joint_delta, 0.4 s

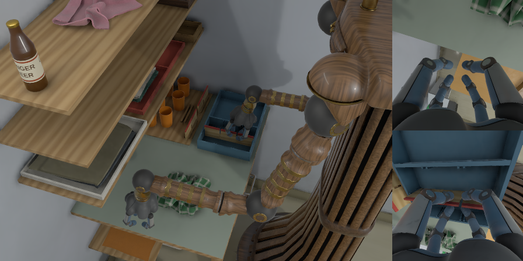R joints -11 -26 15 114 8 -75 -133, 406 -302 79, 24 2 -97, -62 77 -14, 33, tips 0 -26 179, 27 0 179, 0 26 178, -27 0 179. L joints 30 13 -26 88 7 -90 54, 674 317 152, 18 -1 -98, -54 -84 -9, 37, tips 0 28 179, 28 0 179, 0 -28 179, -29 0 179. Torso joints 628. Base. Camera 206 1070 1594, 19 -65 -74, -96 -27 -2

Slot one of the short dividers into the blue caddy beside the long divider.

R504500503539502461515499t500499500i500500500m500500500r500500500 L500500500500500500500501t500500500i500500500m500500500r500500500 B500500500
